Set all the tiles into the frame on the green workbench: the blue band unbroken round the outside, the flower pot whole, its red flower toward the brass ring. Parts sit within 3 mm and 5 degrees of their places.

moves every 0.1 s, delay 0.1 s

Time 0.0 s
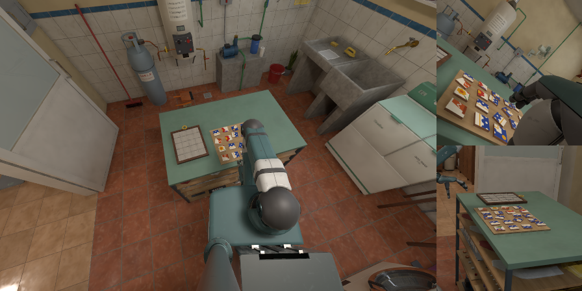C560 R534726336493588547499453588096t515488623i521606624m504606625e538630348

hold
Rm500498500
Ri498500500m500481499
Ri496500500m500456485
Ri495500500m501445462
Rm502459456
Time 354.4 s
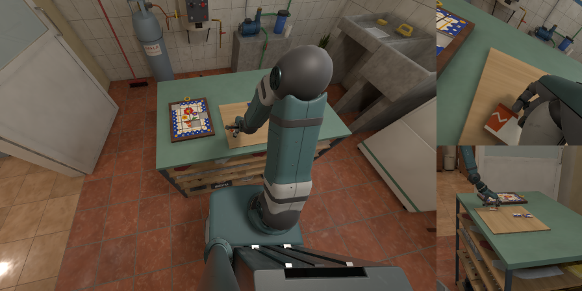C560 R523672379479598503516500599032t516514608i515580610m506543574e537540313

R501504510500502501500
R501505504
R501506501
R500507500
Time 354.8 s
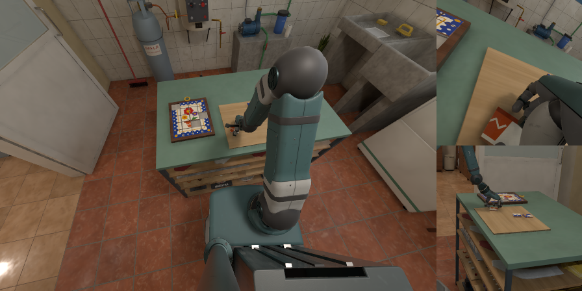C560 R524674382478598503517500598032t516514608i515580610m506543574e537542316

R500506500
R500504500
hold
hold
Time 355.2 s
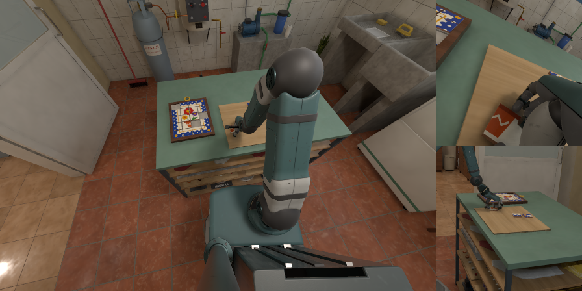C560 R523675382478598504517500598032t516514608i515580610m506543574e537543317

Ri500499498
Rt501505498i501495498
hold
Ri501496499
Rt499503500m500500499
Rt499503500m500500498
Rt500506498i501494498m500500497
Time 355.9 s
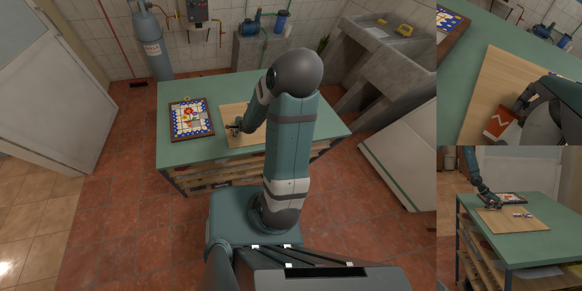C560 R524675382478598504517500598029t516516607i516577608m506543573e537543317

Rt500507498i500493498m500500497
Ri501492498
Rt500507498i501491498m500500498
Rt500508498i501490497
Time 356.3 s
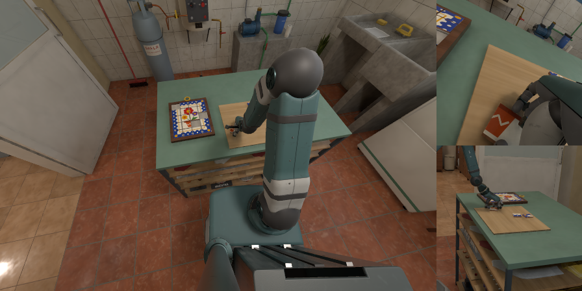C560 R524675382478598504517500598028t516517607i516578608m506543570e537543317

R500500500m500500498
R500499500t500509498i501489497
hold
R500498500t500511497i502488496
R500497500
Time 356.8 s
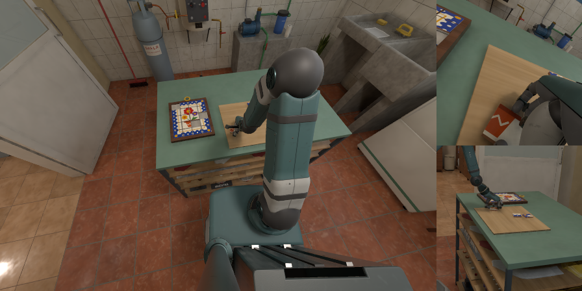C560 R523675382478598504517500598028t516517608i516578608m506543568e537543317

R500495500
R500492500t500512496i502486495m500501498
R500492500
Rt500514496i502485495
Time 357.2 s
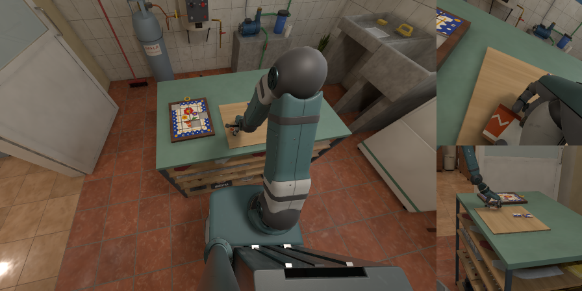C560 R523672382478598504517500598029t517517608i516578608m506544567e537541315

hold
hold
R497495502500499500500t500515495i503484494m500500499
R491490504500498500500
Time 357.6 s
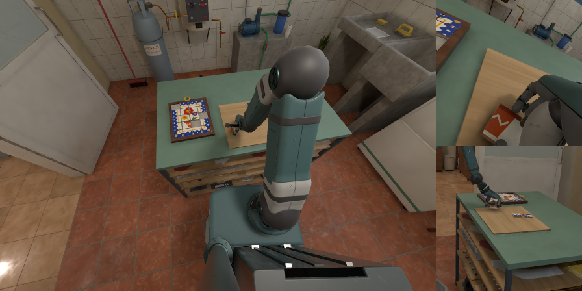C560 R523672382478598503517500599029t517517608i516578608m506544566e537541314

R479489508500496500500t500517495i503482494m500500498
R468491512500493500500
R458494515500491500500
R452496515500490500500t501518494i503481493
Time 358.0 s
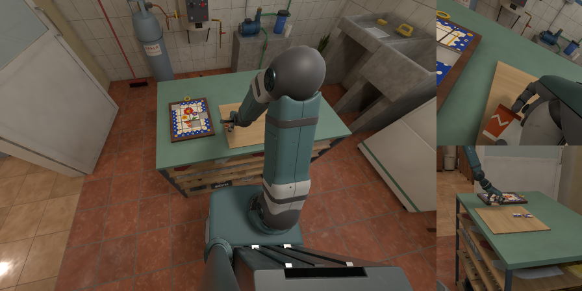C560 R511668386478598501508500600029t516517608i516578608m506544564e533541313

R449498513500490500500
R447499511500490501500t501520493i503480492
R446500509501490501500
R446501506501490501500i503479491m500500499
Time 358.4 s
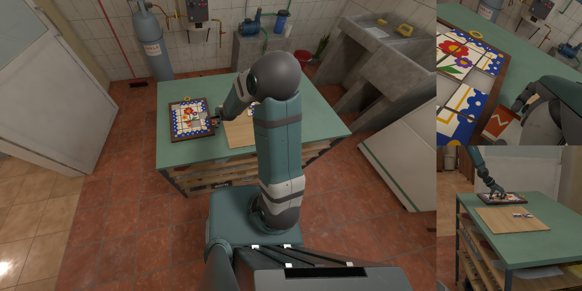C560 R490668391478598498493500600028t517517608i517578608m506544564e524545316

R449502504500491500500
R452503502500492500500
R459504500500493501500i502480492m500501499
R468504498501494501500t500519493
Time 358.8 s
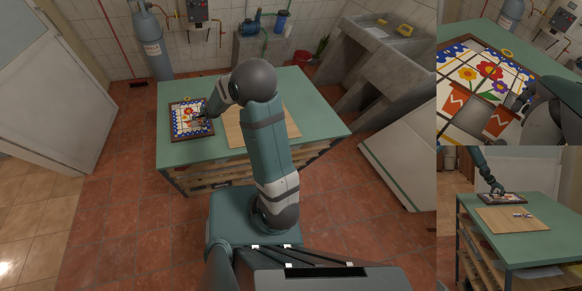C560 R473669392479598496482500598028t517517608i517578608m506544563e518548318

R478504498
R487504499500498500500
hold
hold
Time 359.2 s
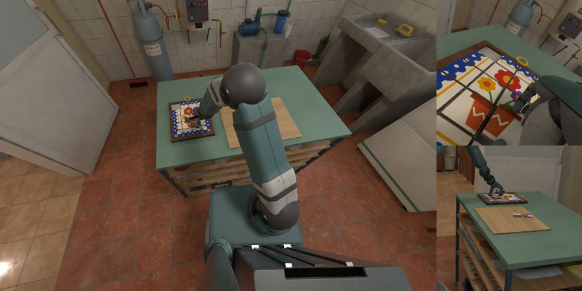C560 R465671392479598495478500597029t517517608i516577608m506545563e513551319

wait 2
R500500500
R499501500500499500500
R499504500501498499500
R499506500
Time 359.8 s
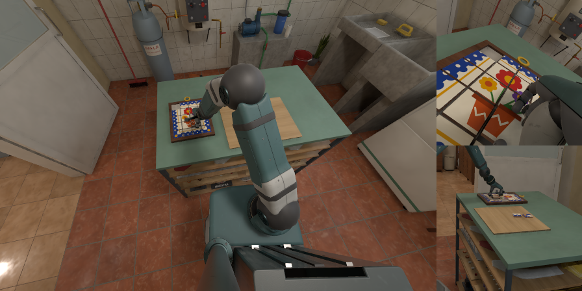C560 R465671392479598495476500597029t517517608i516577608m506545563e513552319

R500508500500499499500
R500507500
R500505500
R500502500t500510497i502490497
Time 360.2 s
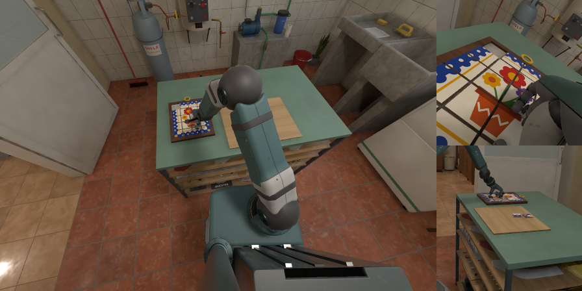C560 R464674392480598495475500597029t517517608i516578608m506545563e512553320

Rt500500501i500499500
Rt499503498m500498511
Rt499506498i500496499m500498509
Rt500510496i501492497m500499504
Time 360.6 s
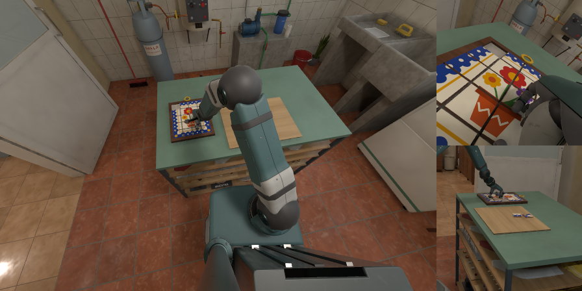C560 R464674392480598495475500597028t517517607i516578608m506543570e512554321

Rt500513496i502487496m500500497
Rt500512497i502488496
Rt500506499i501494499m500499500
Rt500499500i500499500m500500503
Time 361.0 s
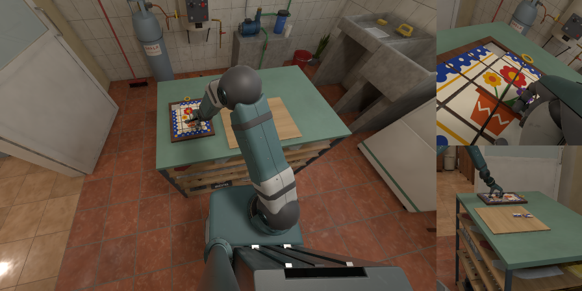C560 R464674392480598495476500597028t517518607i516579608m506543568e512554321

Rt499497500i499502503
Rt499495503i499504507
Rt499496504i499505507
hold
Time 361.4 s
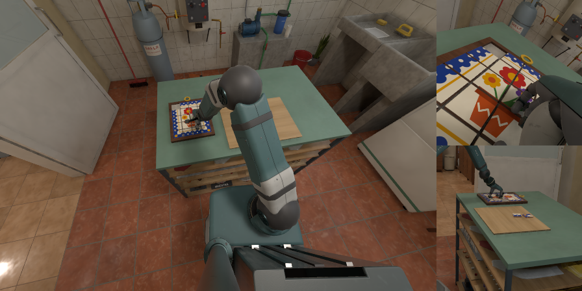C560 R464673392480598496475499597032t516514609i516578613m506543571e512553321

Rt500499501i500506503
Ri500508503
R499504500i499509503
R499503500i499510503
R500499502i499511503
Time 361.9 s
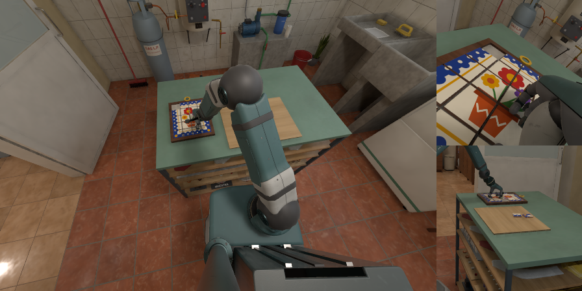C560 R465673392480598496475499597033t516513610i516578615m506543571e512553320

R503493505499500499500i499512502
R512490512500500498500i499512502
R524489521502500496500t499498502i499501498
R534490527503500494500t499502500i500493499m500500503
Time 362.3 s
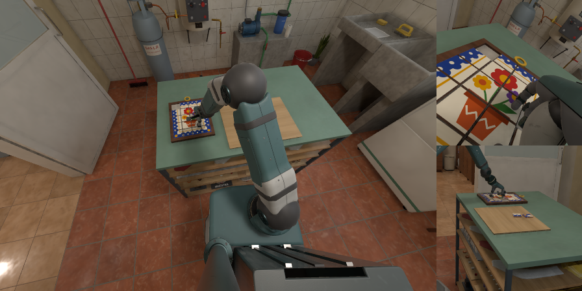C560 R470669396483598497476499597039t516512611i515589617m506543571e515551320

R541493530503500493500t500510498i502484499m500500501
R545495531503500493500t500502499i501493497m500500503
R547497530503500493500t500508500i501490498m500500499
R549498529503500493500t501514497i502485495m500500497
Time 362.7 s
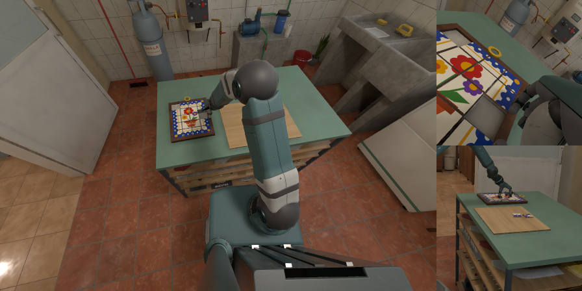C560 R487667409493600501475497597027t516518610i516577614m506543573e522552324

R550499527502500493500t500498501i500502500m500500501
R551499525502500493500t500501500i500499499m500501500
R552500523502500493500t499488499i498511497m500500503
R553501521502500493500
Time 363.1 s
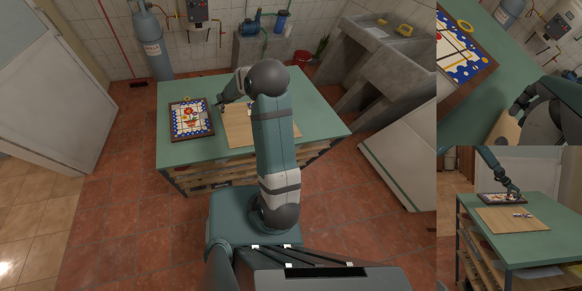C560 R508667420503600504475497597022t516521610i516573612m506544573e530554328

R554502519502500493500t500493499
R554502517501500493500
R554502515501500493500i500501500
R554503513501500493500
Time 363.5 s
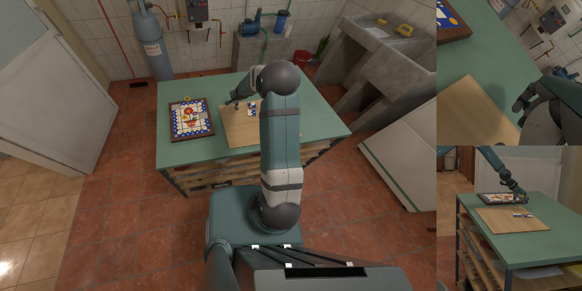C560 R530667427513599506475498597032t516514609i515579610m506543574e538557331

R553504511501500493500
R548505508500500493500
R540506505500500494500
R529506504500500496500
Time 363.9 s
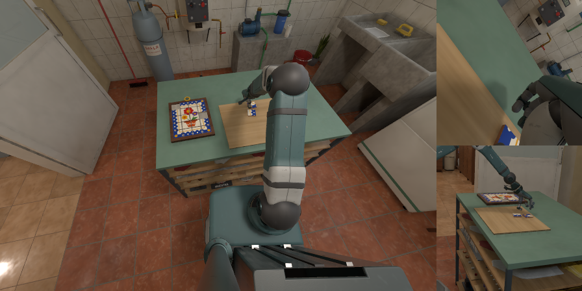C560 R547669431521598506475499597032t516514609i515580610m506543574e544559333

R519506502
R510505501500500499500
R505502500
hold
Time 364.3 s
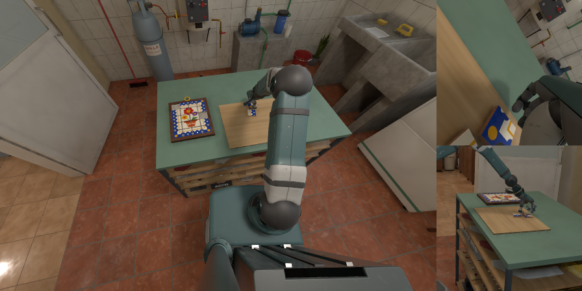C560 R555671432524597506475500597032t516514609i515580610m506543574e548562335

hold
hold
R500505500
R501509500
R501510500
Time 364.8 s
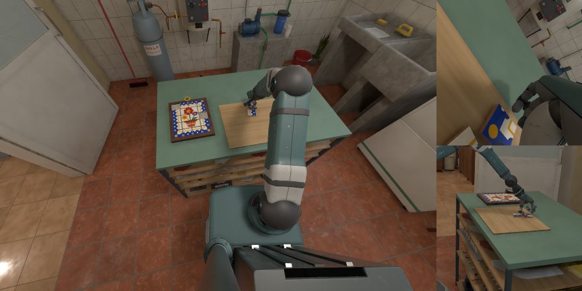C560 R555673432524597506475500597032t516514609i515580610m506543574e548563336

R501508500
R500506500
hold
hold
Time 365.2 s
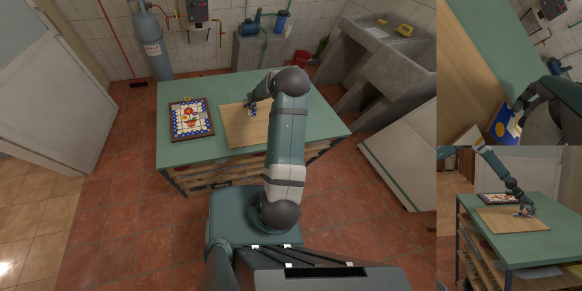C560 R555675432525597506475500597032t515514609i515580610m506543574e548564337

hold
Rt500502500i500497500
Rt501510498i501490497m500500498
Rt502518496i503482494m500500497
Ri502485495m500500497
R500501502500501501500t502514497i502487496m500500497
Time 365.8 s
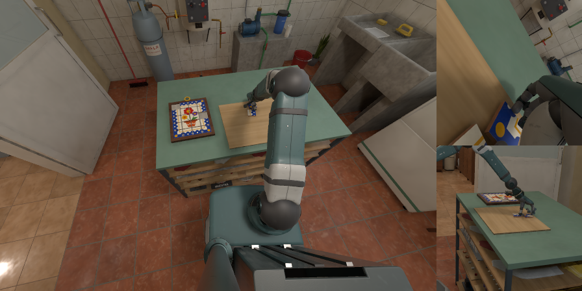C560 R555675432525597506475500597028t515516608i516577609m506543572e548564337

R500501506500504503500t502515497m500500497
R501501507499507506500t501508499i501493498m500500499
R501501505499511509500t499500500i500499500m500500502
R501501502499514510500i500500501
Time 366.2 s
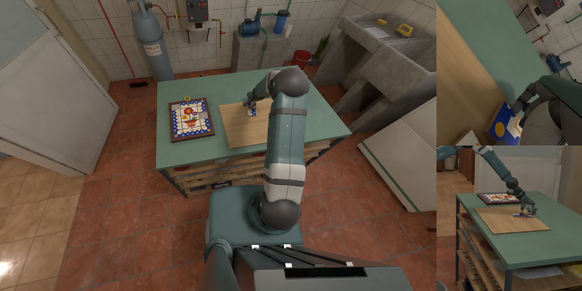C560 R555675434519598503482500598028t515516608i516577609m506543570e549566338

R502502501499515511500
R502502500500515511500t501500501
R502501500500515511500
R502501500501516511500t502503500i500498499m500500502
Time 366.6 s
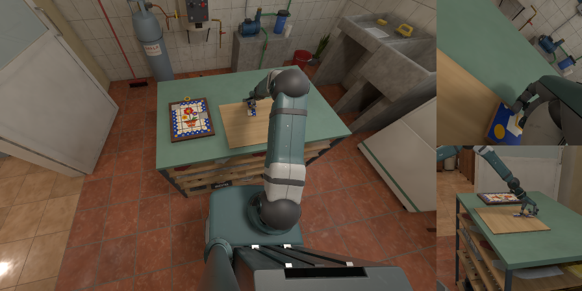C560 R555676434504600500503500600030t514515608i516578610m506543572e549566338

R502502501502516511500m500500501
R502501500502515511500m500500499
R502501500502515511500
R502501499503515511500m500500498
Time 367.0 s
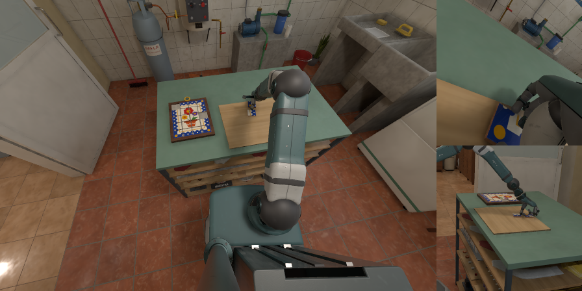C560 R555676434489599503525500597029t515516608i516578609m506543572e550566338

R502501499504515511500
R501501499505515511500
R501502499505515511500
R501502499506514511500
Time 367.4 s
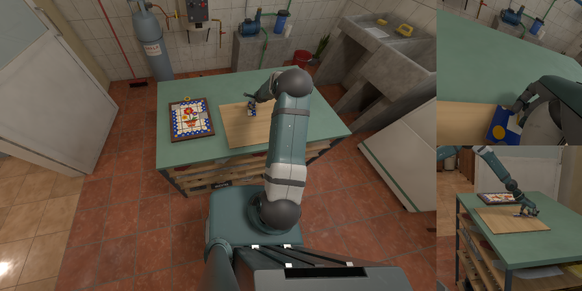C560 R555675434477597511542500591029t515516608i516578609m506543571e551565337

R502502499507514511500
R502502499508513511500
R502502499508513511500
R501502498509512511500
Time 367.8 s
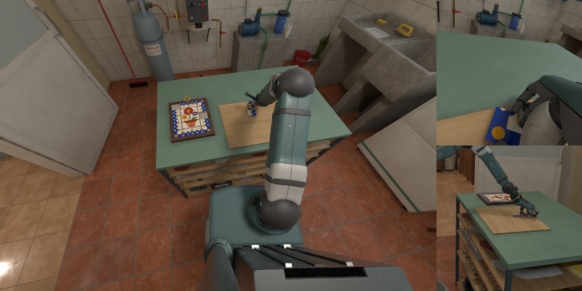C560 R555675435465589528561499579029t515516608i516578609m506543571e551565337

R501502498510512511500t500503499m500500499
R501502498510511511500
R502502498511510511500
R502502498512509511500
